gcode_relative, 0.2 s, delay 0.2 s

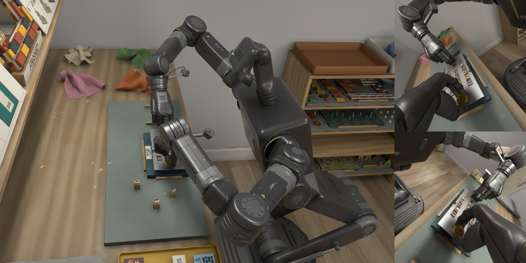R 432 -99 66, -1 -1 -100, -11 99 -1, 20, tips 15 29 124, 24 62 125, 6 65 125, -10 41 58, -21 40 53. L 436 89 66, 0 0 -100, -5 100 0, 19, tips 15 -30 124, 25 -63 125, 5 -65 124, -10 -41 58, -21 -41 53. Base. Camera 592 1049 894, -19 -79 -58, -98 18 8

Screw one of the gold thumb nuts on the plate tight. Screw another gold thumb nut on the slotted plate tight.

T1 G91 G1 X-0.2 Y0.1 Z-0.2 A0.0 B0.2 C-16.8 S4.7
T1 M100 (little) -0.3 0.9 -1.0
T2 G91 G1 X-0.6 Y0.0 Z0.0 A-0.1 B0.1 C-21.1 S4.9
T2 M100 (ring) -0.3 -0.7 -1.0
